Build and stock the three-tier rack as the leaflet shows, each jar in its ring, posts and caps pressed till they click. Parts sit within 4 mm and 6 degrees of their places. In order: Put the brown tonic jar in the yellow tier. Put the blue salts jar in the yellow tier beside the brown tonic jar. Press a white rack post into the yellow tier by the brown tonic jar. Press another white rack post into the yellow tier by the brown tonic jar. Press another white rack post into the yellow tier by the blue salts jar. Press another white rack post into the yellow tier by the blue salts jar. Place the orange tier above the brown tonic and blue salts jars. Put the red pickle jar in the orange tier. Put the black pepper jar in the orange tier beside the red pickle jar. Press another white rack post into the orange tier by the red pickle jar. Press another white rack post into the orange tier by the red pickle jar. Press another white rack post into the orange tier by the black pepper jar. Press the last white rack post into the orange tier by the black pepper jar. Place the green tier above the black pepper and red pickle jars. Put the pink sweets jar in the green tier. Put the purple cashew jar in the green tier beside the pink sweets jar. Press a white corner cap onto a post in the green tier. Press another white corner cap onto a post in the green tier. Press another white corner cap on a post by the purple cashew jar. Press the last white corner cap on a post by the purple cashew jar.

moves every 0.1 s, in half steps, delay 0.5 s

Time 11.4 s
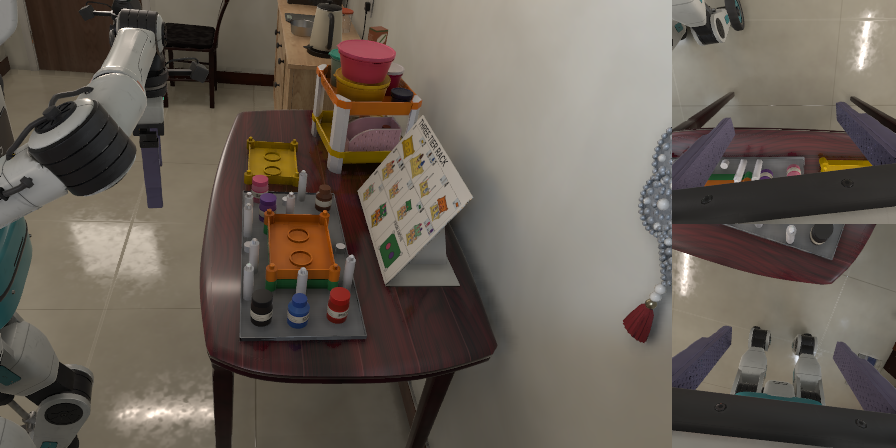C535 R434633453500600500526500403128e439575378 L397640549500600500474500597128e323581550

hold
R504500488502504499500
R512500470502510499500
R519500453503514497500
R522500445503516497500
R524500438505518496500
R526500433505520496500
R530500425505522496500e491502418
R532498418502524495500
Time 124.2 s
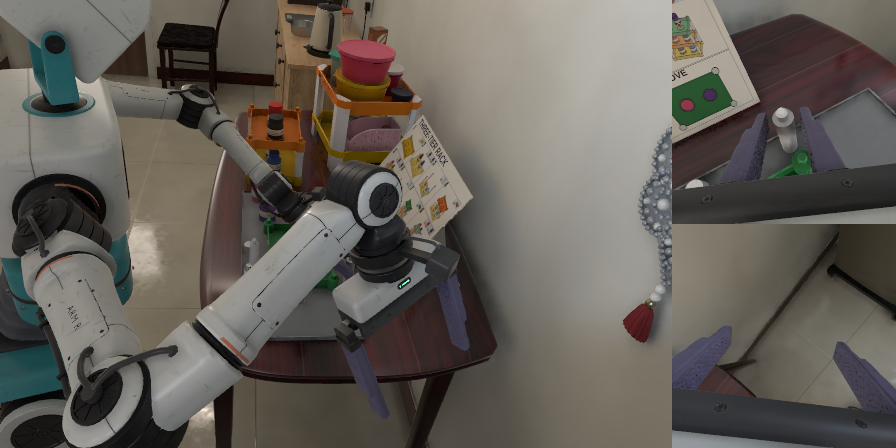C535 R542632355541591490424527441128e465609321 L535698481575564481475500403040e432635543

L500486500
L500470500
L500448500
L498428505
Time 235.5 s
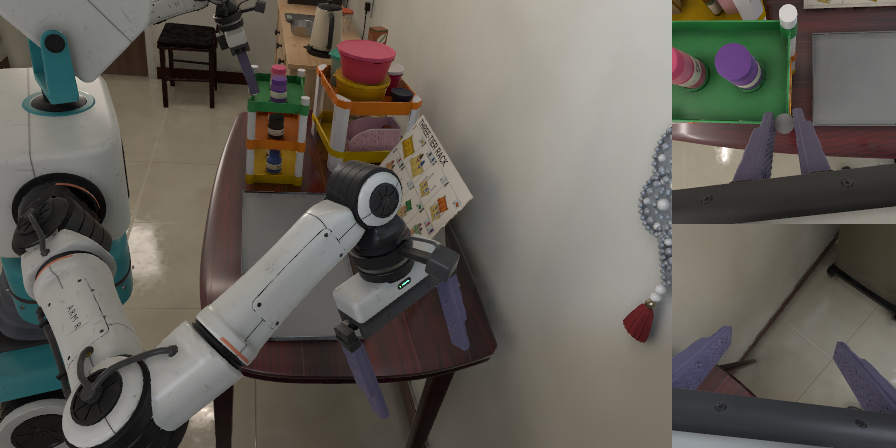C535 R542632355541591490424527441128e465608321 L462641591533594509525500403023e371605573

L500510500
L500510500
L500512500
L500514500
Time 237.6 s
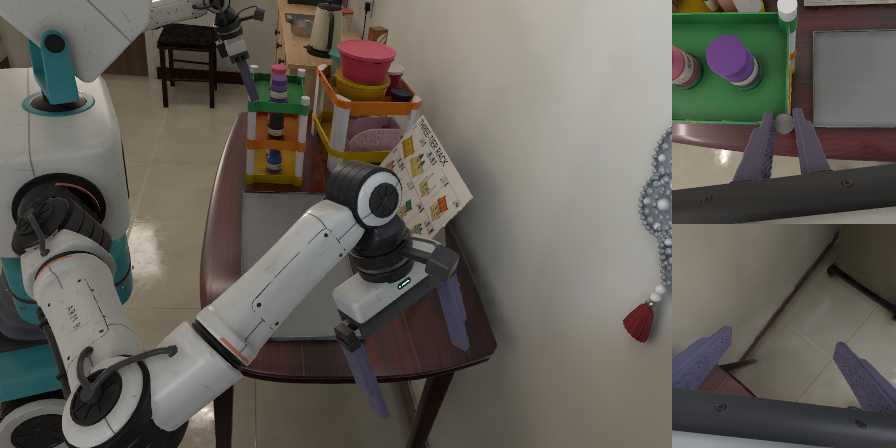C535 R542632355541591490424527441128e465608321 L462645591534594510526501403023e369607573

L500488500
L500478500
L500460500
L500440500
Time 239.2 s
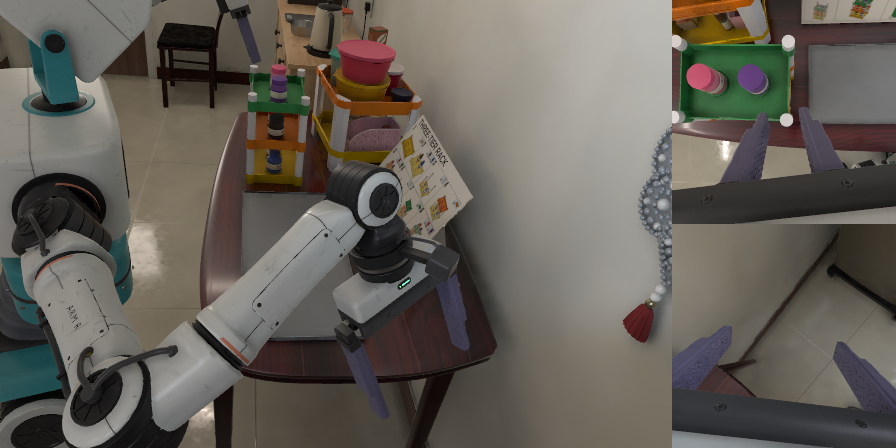C535 R542632355541591489424527441128e465608321 L462617591533594509526500403038e380597571

hold
L500502500
hold
hold
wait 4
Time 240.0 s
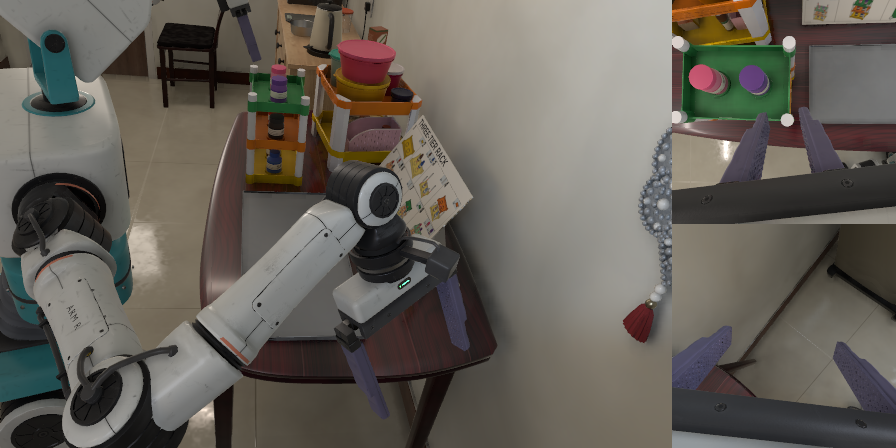C535 R542632355541591490424527441128e465608321 L462617591533594509526500403038e380597571

hold
hold
hold
hold
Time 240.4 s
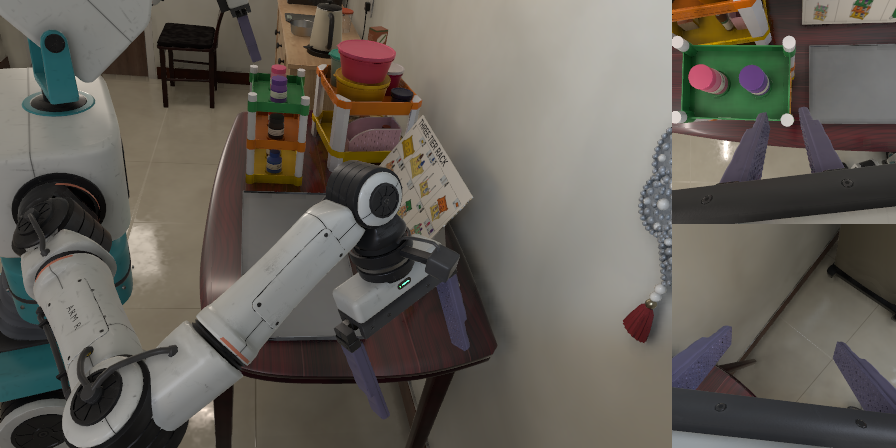C535 R542632355541591490424527441128e465608321 L462617591533594509526500403038e380597571

hold
hold
hold
hold
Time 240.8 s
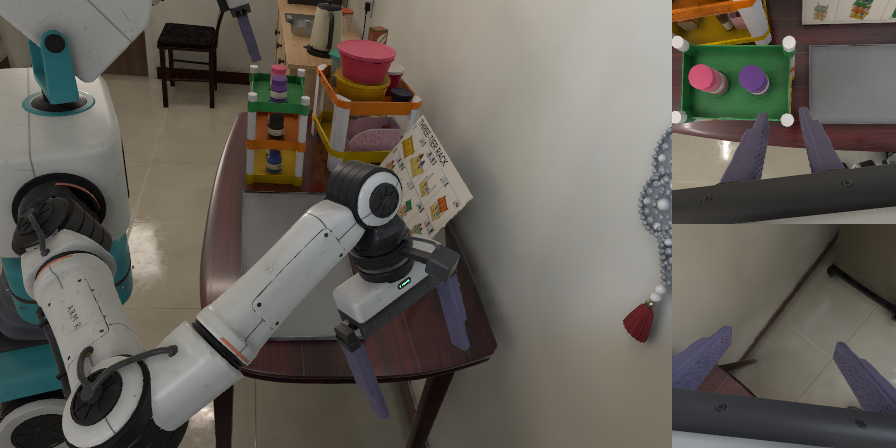C535 R542632355541591490424527441128e465608321 L462617591533594509526500403038e380597571

done
